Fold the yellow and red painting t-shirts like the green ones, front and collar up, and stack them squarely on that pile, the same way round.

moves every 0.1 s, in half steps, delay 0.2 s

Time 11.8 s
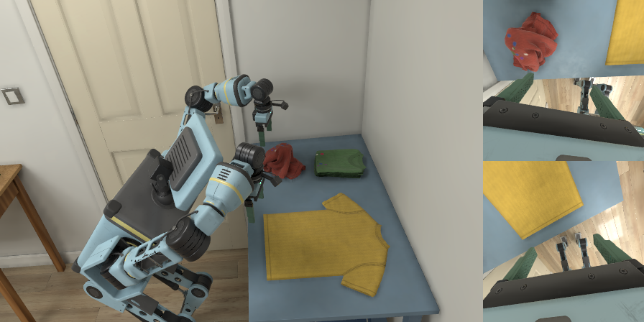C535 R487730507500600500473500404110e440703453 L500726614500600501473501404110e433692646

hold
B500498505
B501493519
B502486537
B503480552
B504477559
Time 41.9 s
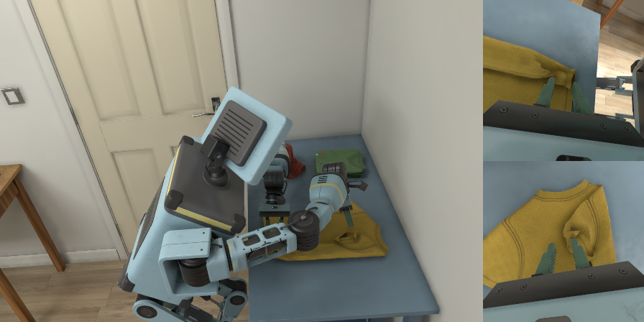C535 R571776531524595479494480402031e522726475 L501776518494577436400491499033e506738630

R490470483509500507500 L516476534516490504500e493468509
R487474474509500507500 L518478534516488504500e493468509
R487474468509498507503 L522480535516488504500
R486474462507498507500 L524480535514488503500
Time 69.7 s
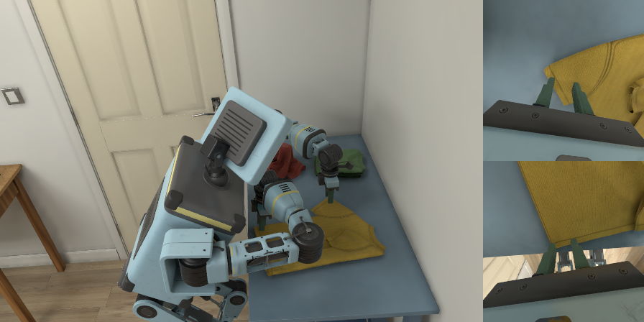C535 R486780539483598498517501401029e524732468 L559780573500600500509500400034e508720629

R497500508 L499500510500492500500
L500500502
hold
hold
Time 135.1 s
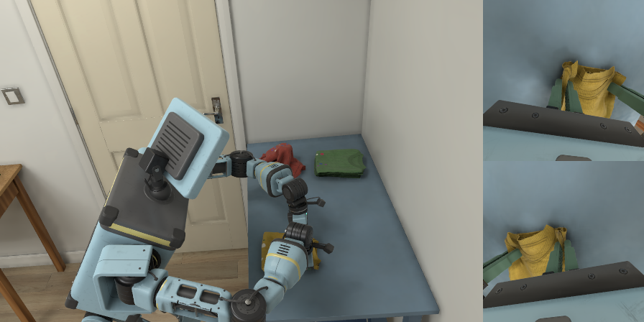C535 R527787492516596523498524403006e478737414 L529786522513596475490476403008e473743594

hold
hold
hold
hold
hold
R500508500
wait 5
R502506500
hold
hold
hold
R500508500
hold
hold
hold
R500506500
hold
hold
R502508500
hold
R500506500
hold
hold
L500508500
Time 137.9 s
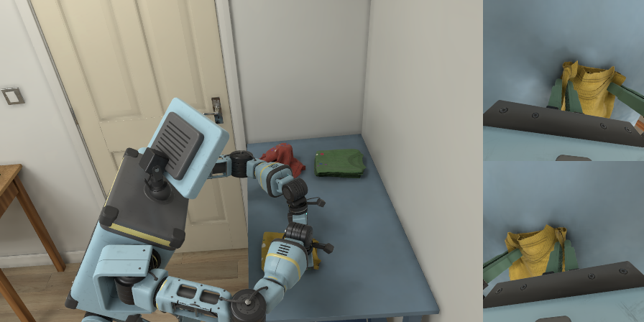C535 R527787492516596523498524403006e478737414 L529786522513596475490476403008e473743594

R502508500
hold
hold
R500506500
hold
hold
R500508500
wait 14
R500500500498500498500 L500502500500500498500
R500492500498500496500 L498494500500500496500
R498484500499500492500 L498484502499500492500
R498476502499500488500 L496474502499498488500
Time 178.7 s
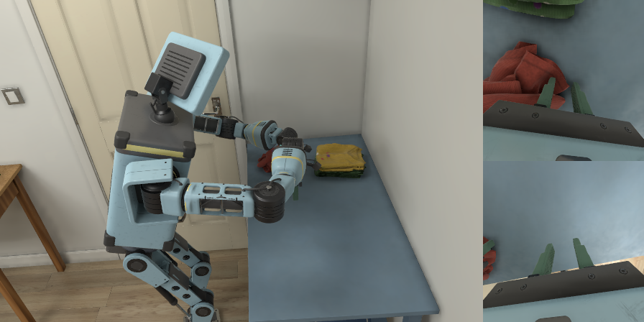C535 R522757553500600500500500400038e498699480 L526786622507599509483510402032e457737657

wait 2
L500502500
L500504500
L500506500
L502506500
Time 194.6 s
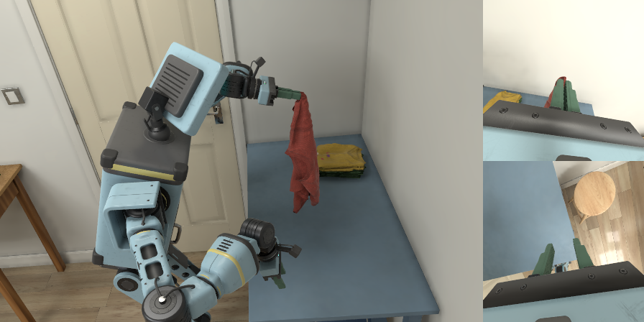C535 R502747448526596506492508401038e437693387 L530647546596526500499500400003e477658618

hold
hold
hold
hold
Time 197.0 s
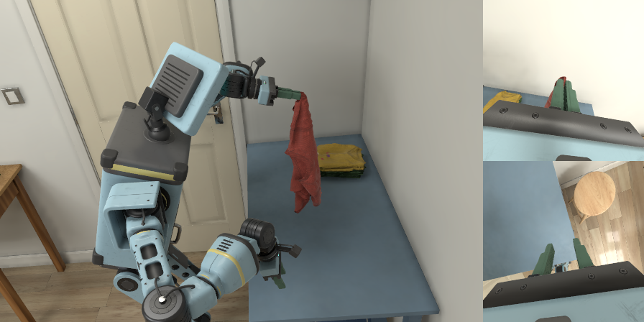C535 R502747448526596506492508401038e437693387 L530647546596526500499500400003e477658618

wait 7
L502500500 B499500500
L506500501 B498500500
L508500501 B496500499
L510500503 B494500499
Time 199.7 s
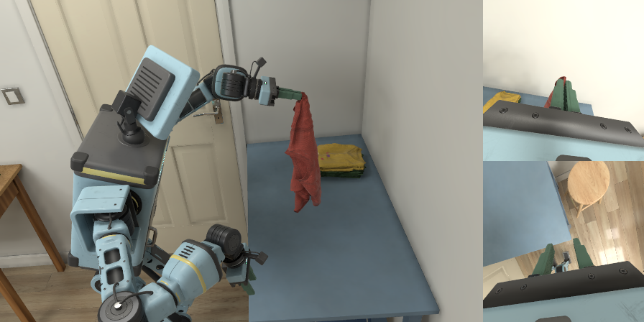C535 R479747444526596505490508401038e413693385 L530647546597526499500500400003e459662615

L526500505 B487500498
L523500509 B488500498
L521500506500498500500 B489500498
L518500502 B491500498
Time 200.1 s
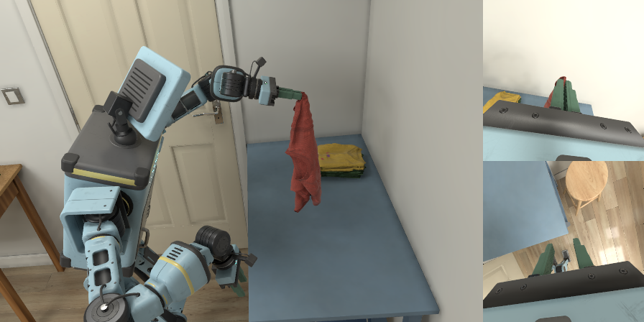C535 R472747443526596505489508401038e406693384 L530647546597526499499500400003e455663613

L516500502 B492500499
L514500503 B493499499
L510500503 B495499499
L506500501 B497500499
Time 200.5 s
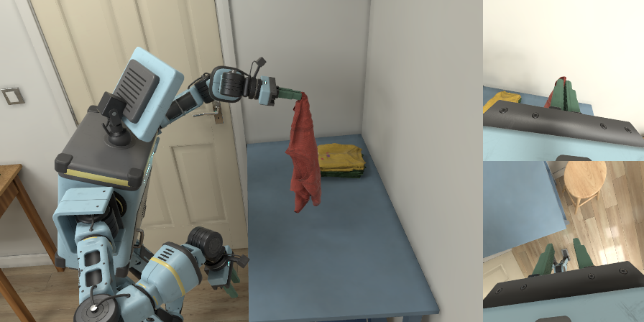C535 R467747443526596505488508401038e400693384 L530647546597526500500500400003e451664611

hold
hold
hold
hold
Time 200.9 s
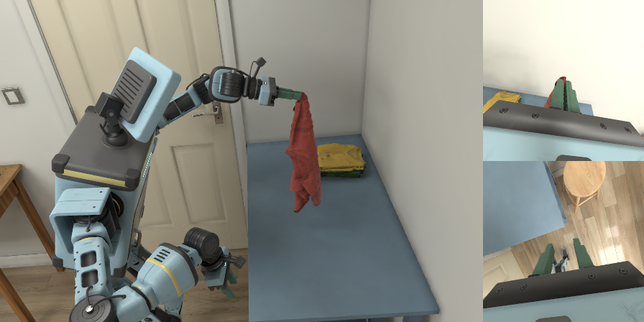C535 R466747442526596505488508401038e399693384 L530647545597526499499500400003e450664611

hold
hold
hold
hold
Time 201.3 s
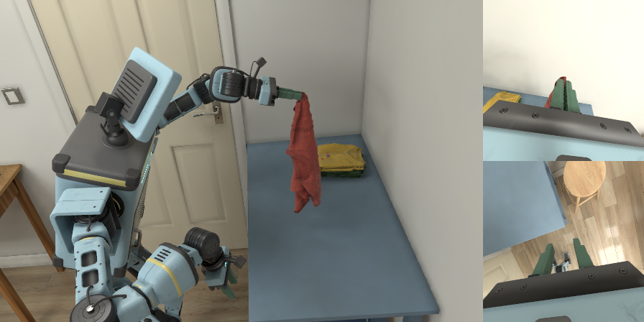C535 R466747442526596505488508401038e399693384 L530647546597526499499500400003e450664611

hold
R503498506504506498500
R508496517506512497500
R515494526510518497500
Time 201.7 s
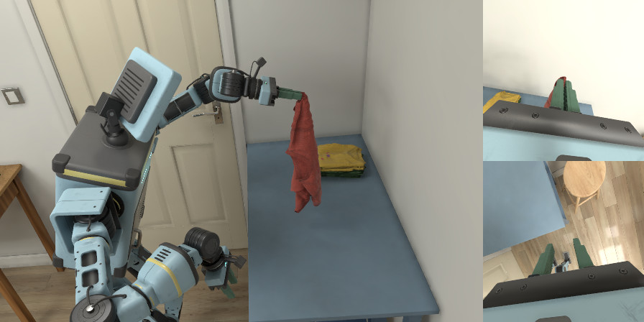C535 R466747442526596505488508401038e399693384 L530647546597526499499500400003e450664611

R519492532515524496503
R520490536517528496500
R520490538517530494504
R520490538517532494500
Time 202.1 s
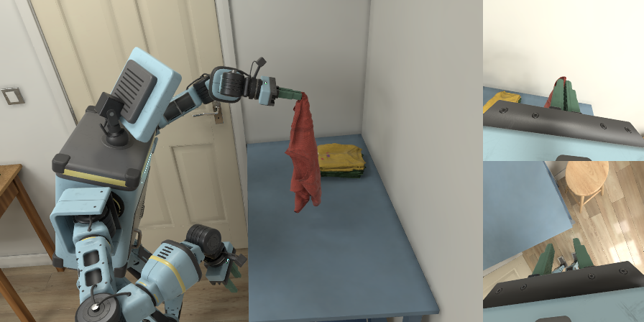C535 R469745448529595509475517405039e402693385 L531647546597526499499500400003e450664611

R520490538517532494500
R520490538517530494500
R518490538517530494504
R516490538519530494500
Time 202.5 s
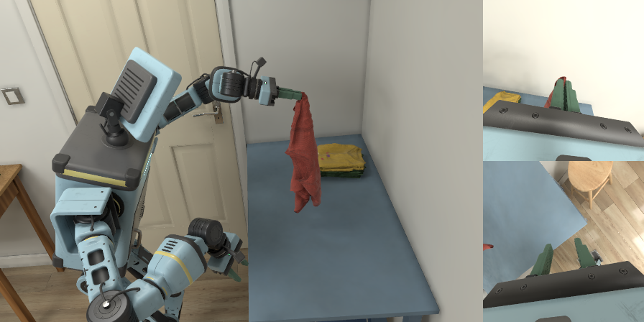C535 R473743456536592513454530416043e407694387 L530647546597526499499500400003e450664611

R516490536519530494500
R516490536517530494500
R514490536517530494504e527500515
R512490536519530494500e523500513
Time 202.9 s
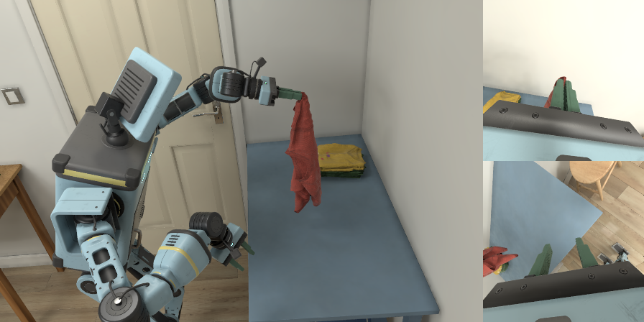C535 R477741464543589517438542434047e413695390 L530647546597526499499500400003e450664611

R512492536521528494500e521504512
R512492534523526494500
R510492533525526495500
R510490533527526495500
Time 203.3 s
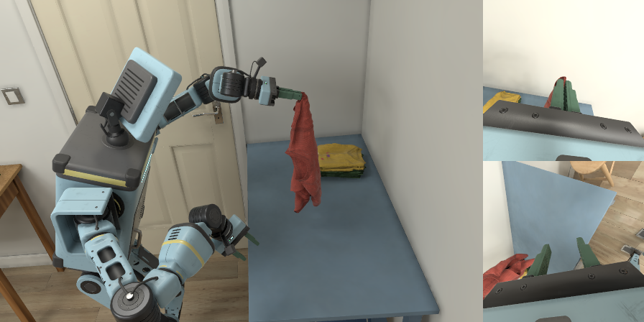C535 R480739472551584519428553456051e418696393 L530647546597526499499500400003e450664611

R510490533527524493504
R511492531525524493500
R509492531525524495504
R509490533525524495500
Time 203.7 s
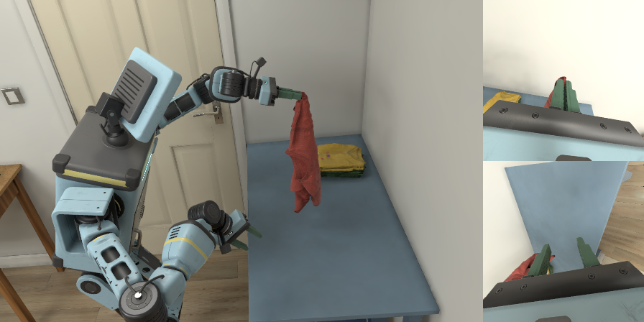C535 R482737480558578524424562482052e422699395 L530647546597526499499500400003e450664611

R509490533525526495500
R507492533525526495500
R507492531525524493500
R509494531525524493503
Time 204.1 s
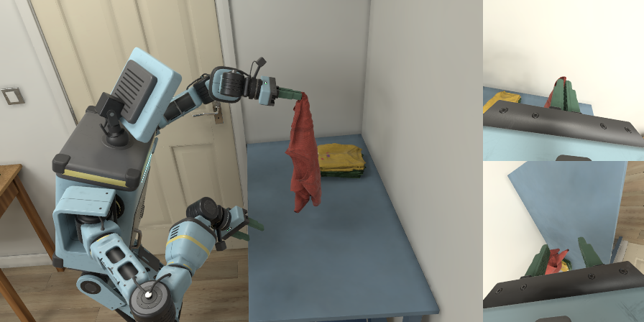C535 R484735487565571527425566509056e426703399 L530647546597526499499500400003e450664611

R507494533525524495500
R506492535527524495500
R506492535527526495500e526524535
R506494535525524495500
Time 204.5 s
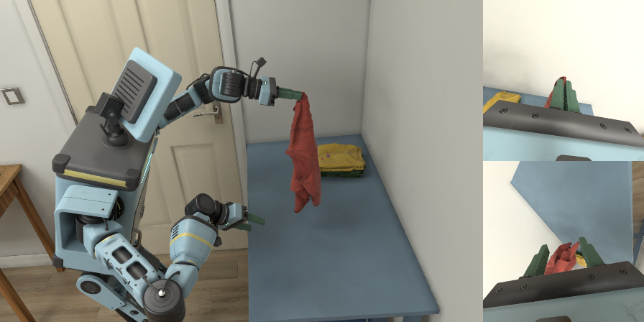C535 R486733494573563526432565535059e431708405 L530647546597526499499500400003e450664611

R506494537527522495500
R506496537528518497500
R506496537530516497500
R506494537532516497500e513524532
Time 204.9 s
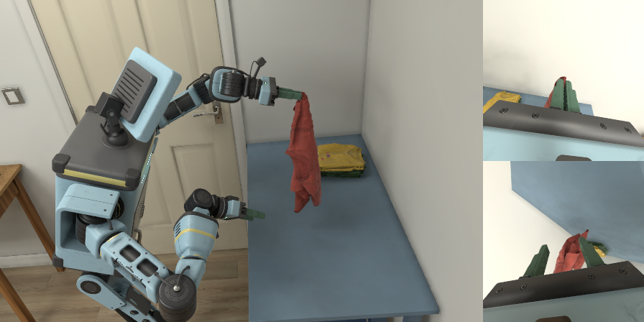C535 R487731502580555525443557559059e436715413 L530647546597526499499500400003e450664611

R506492539530516497500e525482527
R504492539526514497500e540420520
R505494533525510497500e544376521
R505496529525510497500e541360533
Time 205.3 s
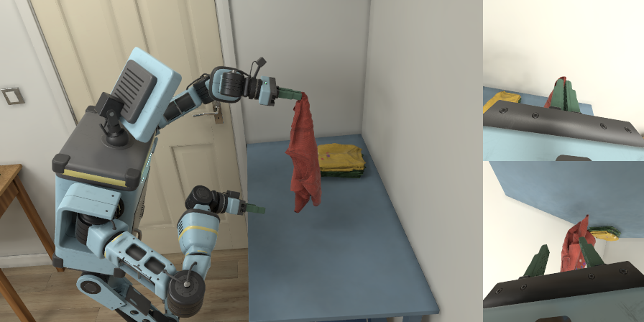C535 R489730510584548527452541578059e440717420 L530647546597526499499500400003e450664611

R505494529526514499500e536352558
R505492533528514499500e526360577
R506494537530516497500e519392589
R506494539532516497500e513428582
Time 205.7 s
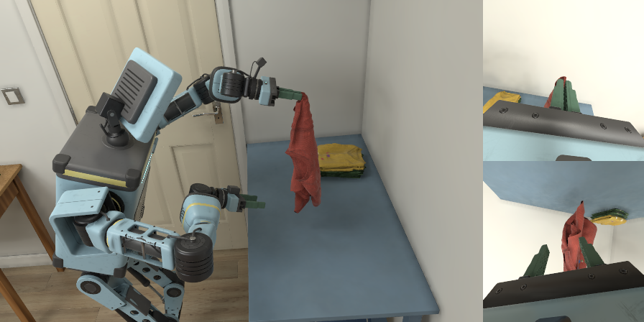C535 R489729517587541527460526588059e449688428 L531647545597526499499500400003e450664611

R504494539530514499500e511466570
R502496536528514499500e510488557
R501498530524512501500e509502543
R502496522516508500500e505502529
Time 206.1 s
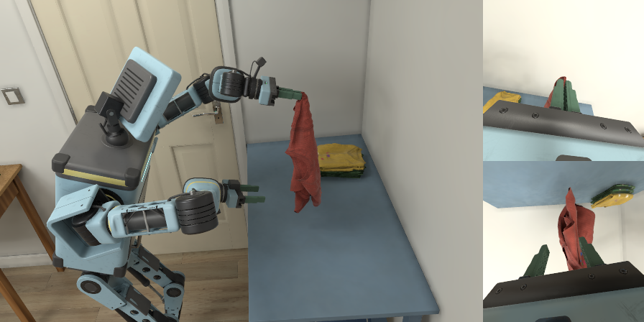C535 R491728526591534526471505596059e453671446 L531647546597526499499500400003e450664611

R499502512508504499500e504506515
hold
hold
hold
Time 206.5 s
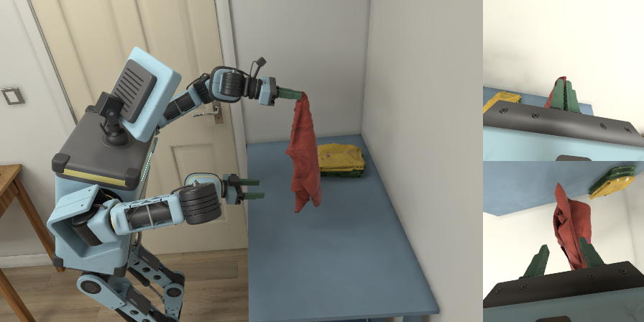C535 R491727531592530524477493597059e454671453 L530646546597526499499500400003e450664611

hold
hold
hold
hold
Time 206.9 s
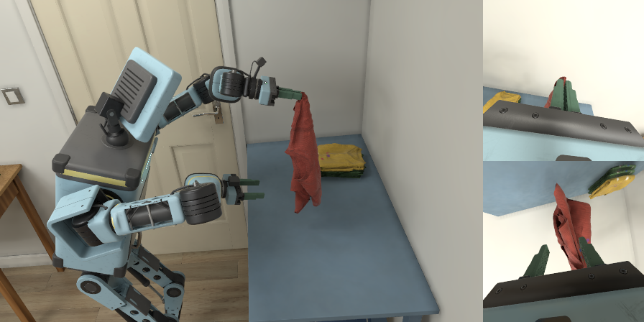C535 R491728531592530524477493597059e454672453 L530647546597526499499500400003e450664611

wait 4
R510502503500502500500
R519502506500506500500
R529504511498508502500
R537506514496510502500
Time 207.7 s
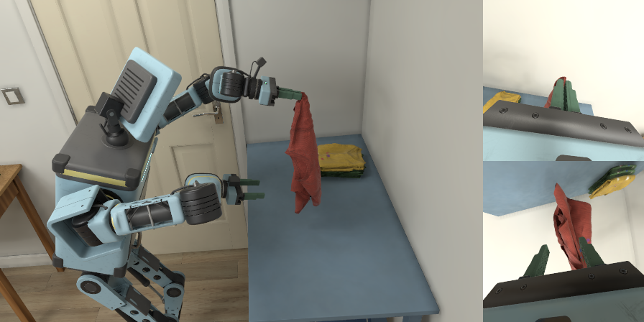C535 R492728531593530523478493597059e454672453 L530647546597526499499500400003e450664611

R543508515496510500500e505508533
R544508517496510500497e502504534
R543506515496512500500
R539504514498510500500
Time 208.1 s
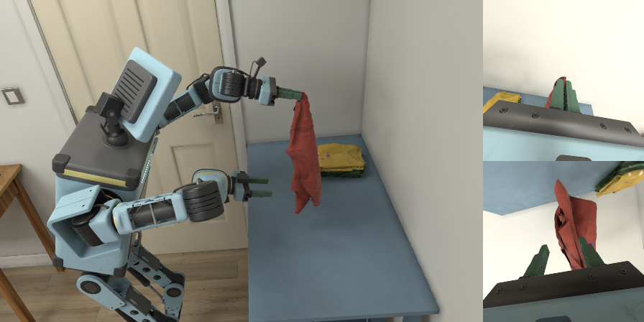C535 R500729534594531516485495599059e455674459 L530647546597526499499500400003e450664611

R529510511498508502500
R523502509498506500500
R512500503
hold
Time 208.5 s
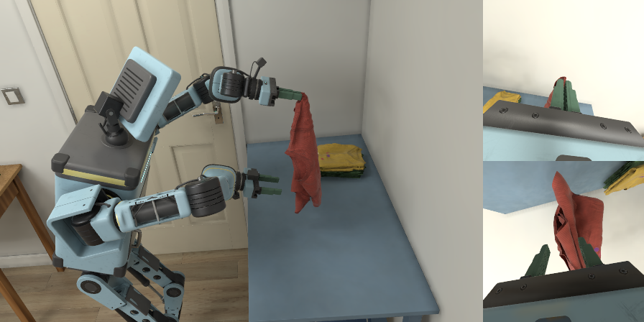C535 R508731537595531508493497600056e456676465 L531647546596526499499500400003e450664611

hold
hold
hold
hold
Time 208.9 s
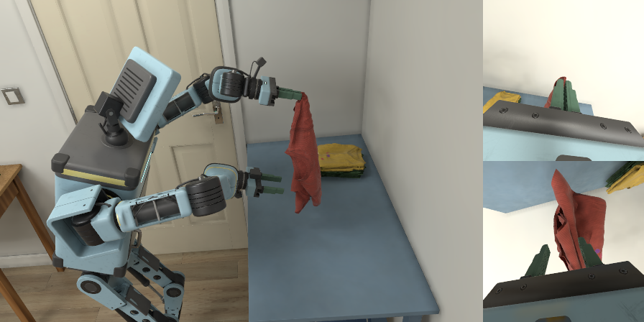C535 R510731537595531507494498600056e456677466 L531647546597526499499500400003e450664611

hold
R504502502498504500500
R510504503498508500496
R515508506496514502500
R519510506494518501495
R522512504494520499500
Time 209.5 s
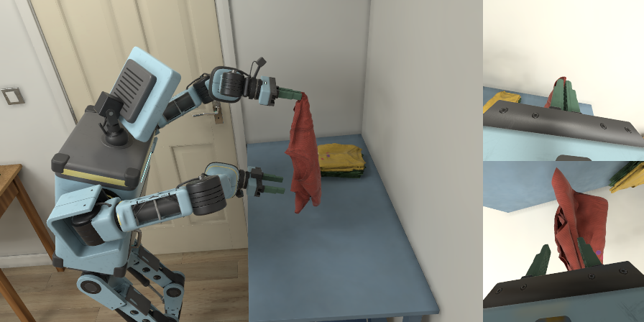C535 R511732538595531502498499600052e456678468 L530647546597526499499500400003e450664611

R524512503494518499500
R524510501496512500500e497510530
R526508499498506500500
R524506499
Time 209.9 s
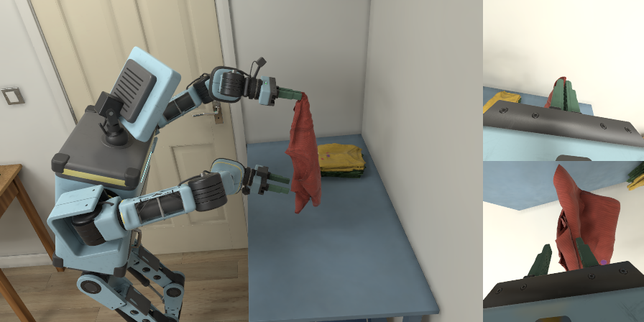C535 R517734539594531487512504599048e455682477 L531647546597526499499500400003e450664611

R523506496
R519506496
R512504497
R506502499
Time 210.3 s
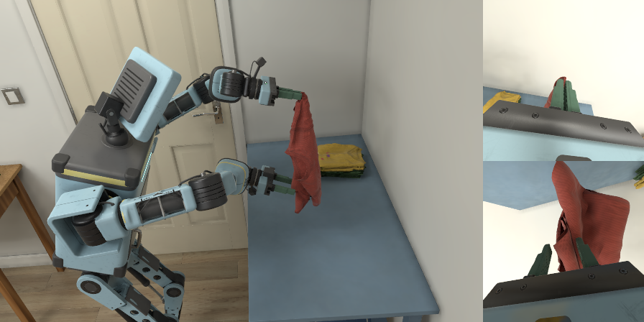C535 R522736538594531486514504599048e455684479 L530647546597526499499500400003e450664611

hold
hold
hold
hold
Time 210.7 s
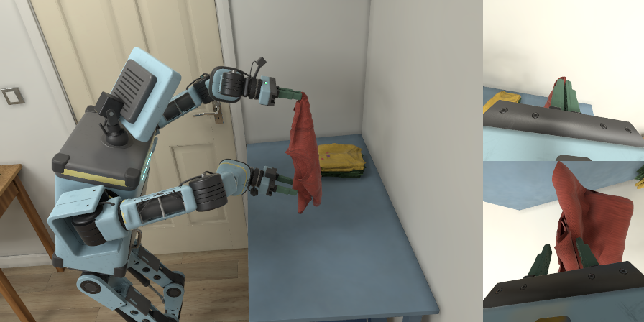C535 R523736538594531486513504599048e455684479 L530647546597526499499500400003e450664611

hold
hold
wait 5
R500500500500500500490
hold
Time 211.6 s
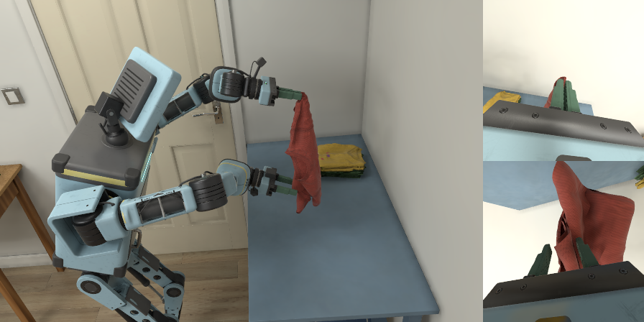C535 R523736538594531486513504599048e455684479 L530647546597526499499500400003e450664611

hold
hold
R500500500500500500490
hold
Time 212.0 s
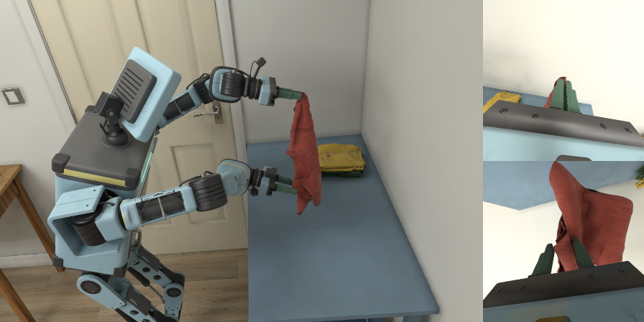C535 R523736538594531486513504599038e455684479 L530647546597526499499500400003e450664611

hold
hold
R502500500500500500490
hold
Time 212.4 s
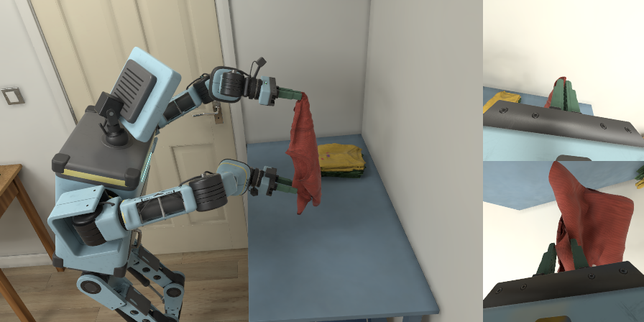C535 R523736538594531486513504599028e455684479 L530647546597526499499500400003e450664611

hold
hold
R500500500500502500491
hold
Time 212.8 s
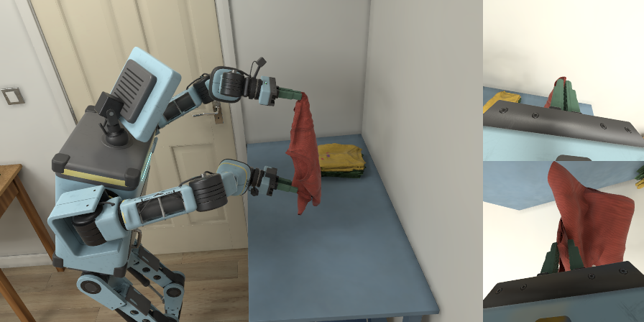C535 R523736538594531486513504599018e455684479 L530647546597526499499500400003e450664611

hold
hold
R500498502500500500495
hold
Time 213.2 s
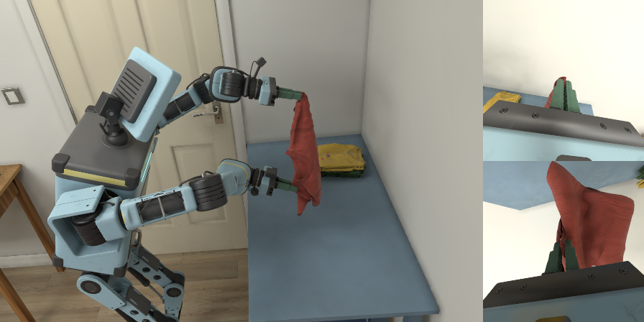C535 R524736538594531485514504599008e455685479 L530647546597526499499500400003e450664611

R502500500
hold
hold
hold
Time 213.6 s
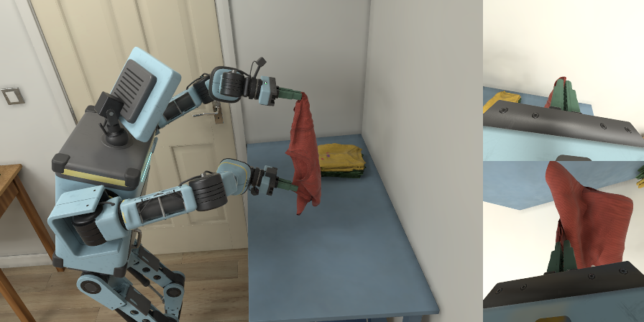C535 R524736538594531485514504599004e455685480 L530647546597526499499500400003e450664611

hold
hold
hold
R490496497496496500500 L500500502
R481492494492490499500 L498500504
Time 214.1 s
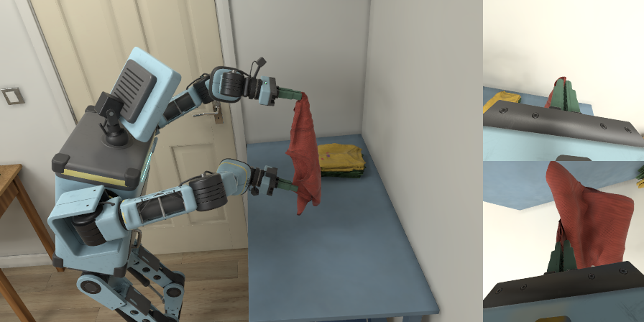C535 R524736538594531485514504599004e455685480 L530647546597526499499500400003e450664611

R471488489486486500500 L497502508
R463486486482482502500 L497504510
R465482484482480502500 L497504512
R472480481480480502500 L497504514
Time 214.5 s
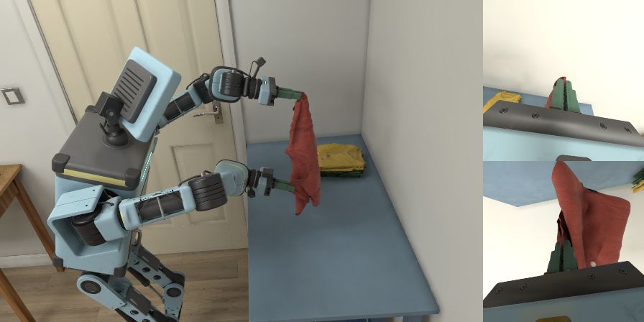C535 R520735537595530490508510599004e455681476 L530647546597526499499500400003e450664612

R484478480478482502500e493454471 L497506514
R494478479476482499500e491454475 L494506515500502502500
R499478476474484497500 L496506518500504502500
R501474472474484497500 L496506518498504502500
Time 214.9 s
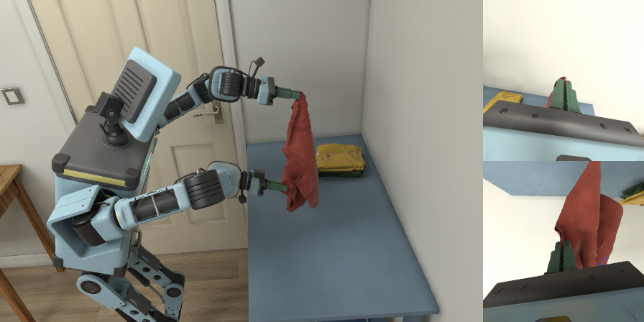C535 R514730533595530499493526596004e455672469 L529648549597526499499500400003e449666614

R501480472474484497500 L498512518498504504500
R503478470474484497500 L496508518500504504500
R501476468474484497500 L496508520500504502500
R502476466474484495500e481460470 L496510520498504502500
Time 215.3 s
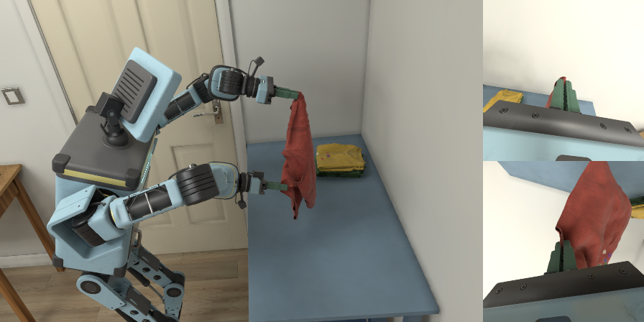C535 R513725527596528506481544588004e452663462 L529650553596528496496499400003e448667619

R501476468474486495500 L498512520498504504500
R501476468474486497500e482472462 L498512522500504504500
R503476468474484497500e485486450 L498514522500504502500
R503474470474484497500e486494444 L496514522498504502500
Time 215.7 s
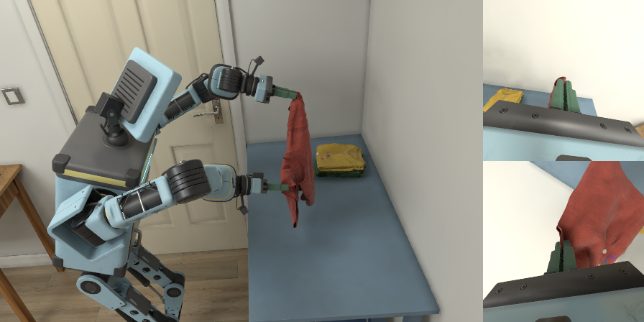C535 R514720520596527512473561574004e448655456 L528652557595530493493498400003e447670624

R501474474474484497500e483492448 L496512522498504502500
R501472476474484497500e483494454 L498514522500504504500
R502470480474484495500e481490456 L498514522500504504500
R504470484476484495500e482492462 L496516520498504502500
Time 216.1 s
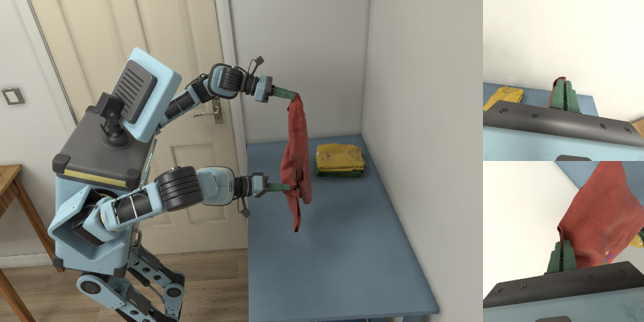C535 R514715513594528519466575557004e445652444 L527655562594532490490497401003e445672630

R503472488474486497500e484494466 L496516520498504504500
R503468492474486495500e483492470 L496514522498504504500
R502468496475486493500e485494474 L498518522500504504500
R502464496475486491500e484494476 L496518520499504506500
